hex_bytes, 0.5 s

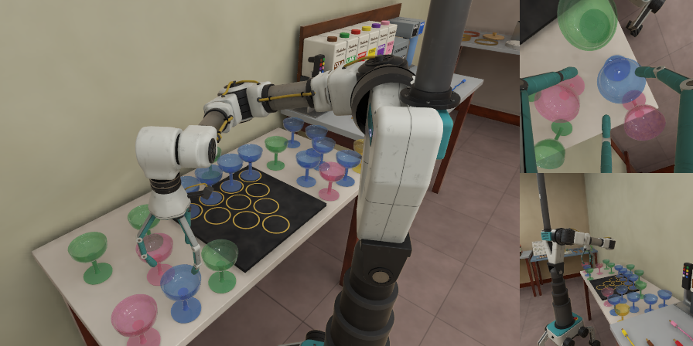R -186 613 580, 0 100 0, -21 0 -98, 99, tips 0 -56 200, 48 28 200, -48 28 200. Base. Camera 771, 0 55 84, 100 0 0

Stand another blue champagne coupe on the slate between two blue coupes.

8518C68368008008006EB800800800800800800800800800800800800
